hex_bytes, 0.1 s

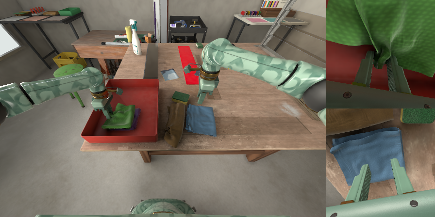R 175 373 376, 0 100 -1, 17 1 99, 34. L -286 476 357, 0 99 -17, 0 -17 -99, 23. Base. Head 0 50. Camera 496, 0 77 64, 100 0 0

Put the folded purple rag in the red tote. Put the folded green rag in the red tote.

800800800800800800B0B7F8810807800800800D87800800800800800
